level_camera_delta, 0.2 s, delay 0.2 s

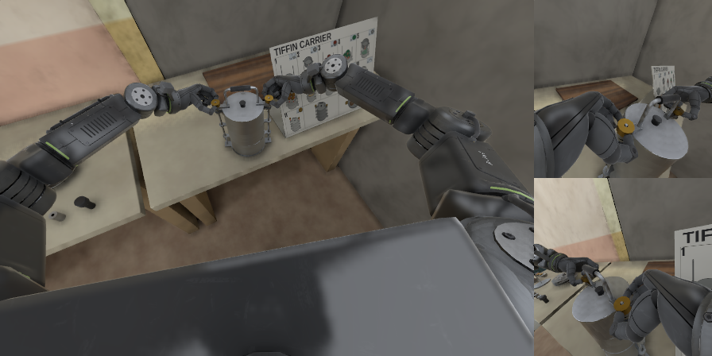R -1 424 476, -69 55 -47, -56 1 83, 10, tips 14 22 90, 15 53 91, 5 36 60, -8 34 53, -18 33 48. L -146 425 463, 83 55 -7, -7 -1 -100, 11, tips 15 -20 91, 15 -51 91, 5 -36 61, -8 -34 55, -18 -33 49. Base. Camera 616, 0 89 46, 100 0 0

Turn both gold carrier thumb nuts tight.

R500501504500540500490t504526487i506477484m500500495r500500498l501500497 L500498499500540498489t502472485i505524483m500500496r500500497l501500497 B500500500
